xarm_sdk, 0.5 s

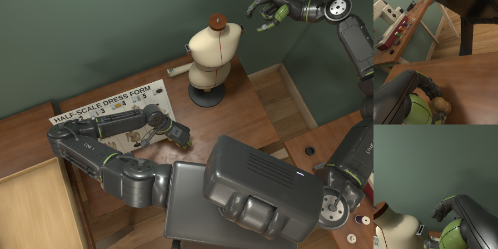R 566 -37 431, -44 76 -48, 87 50 0, 42, tips 15 18 124, 23 75 125, 7 75 125, -10 40 66, -21 39 59. L 232 167 45, 0 0 -100, 35 94 0, 25, tips 15 -25 124, 24 -65 125, 6 -65 125, -10 -40 61, -21 -40 55. Base. Camera 36 95 1109, 25 5 -97, 13 -99 -1
right.set_servo_cartesian([566.3, -37.5, 431.0, 179.6, -61.4, 120.4])
right.set_gripper_position(372)
right.move_thumb(15.1, 18.4, 124.2)
right.move_index(23.4, 75.4, 125.2)
right.move_middle(6.7, 75.5, 125.2)
right.move_ring(-10.2, 40.1, 66.4)
right.move_little(-21.5, 39.2, 59.2)
left.set_servo_cartesian([231.7, 167.0, 45.1, -179.9, 0.3, 159.8])
left.set_gripper_position(221)
left.move_thumb(15.2, -25.3, 124.2)
left.move_index(24.0, -65.1, 125.1)
left.move_middle(6.3, -65.4, 125.2)
left.move_ring(-9.7, -40.2, 61.0)
left.move_little(-20.6, -39.7, 54.8)
base.move(0.0, 0.0, 0.0)

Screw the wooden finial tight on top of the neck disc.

right.set_servo_cartesian([551.5, -12.1, 413.7, 179.1, -69.5, 120.5])
right.set_gripper_position(315)
right.move_thumb(15.1, 23.4, 124.2)
right.move_index(23.4, 71.4, 125.2)
right.move_middle(6.7, 70.5, 125.2)
right.move_ring(-10.3, 40.1, 66.6)
right.move_little(-21.2, 39.2, 59.1)
left.set_servo_cartesian([259.6, 162.9, 138.9, -179.8, 0.3, 162.7])
left.set_gripper_position(86)
left.move_thumb(16.2, -38.3, 121.2)
left.move_index(23.3, -58.7, 123.5)
left.move_middle(6.1, -58.9, 123.3)
left.move_ring(-9.6, -41.0, 56.5)
left.move_little(-21.1, -40.7, 51.9)
